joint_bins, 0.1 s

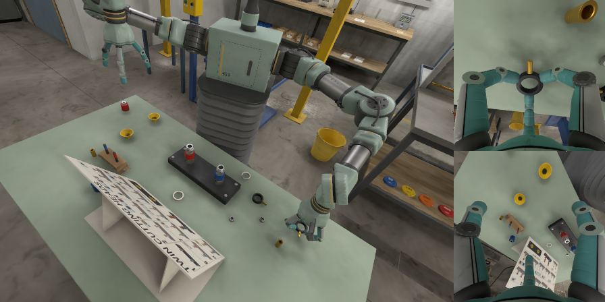R joints 122 69 -89 120 -119 142 91, 346 -349 310, 0 0 -100, 0 100 0, 142, tips 0 -82 147, 71 41 147, -71 41 147. L joints 97 49 -123 77 -100 75 -66, 547 398 19, 1 0 -100, 36 -93 1, 36, tips 0 26 132, 22 -13 132, -23 -13 131. Torso joints 352. Base. Camera 955 161 685, -70 -11 -71, -29 95 13

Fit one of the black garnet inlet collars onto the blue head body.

128 128 128 128 128 128 128 255 128 128 128 128 128 128 128 128 128 129 128 128 128 128 129 127 38 128 128 128 128 128 128 128 128 128 128 128 128 128
